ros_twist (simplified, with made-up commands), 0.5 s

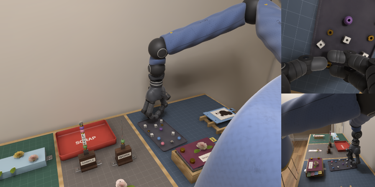R 701 -144 30, 0 0 -100, -19 98 0, 1, tips 0 -13 158, 15 8 159, -15 13 161. Camera -28 330 609, 78 -42 -46, -48 -88 -1

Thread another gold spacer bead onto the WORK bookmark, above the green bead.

twist: {linear: {x: -0.002, y: 0.003, z: 0.023}, angular: {x: 0.00, y: 0.00, z: 0.00}}
gripper: {position: 0.000}
thumb: {thumb_x: 0.000, thumb_y: 0.000, thumb_z: 0.000}
index: {index_x: 0.000, index_y: 0.000, index_z: 0.000}
middle: {middle_x: 0.000, middle_y: 0.000, middle_z: 0.000}
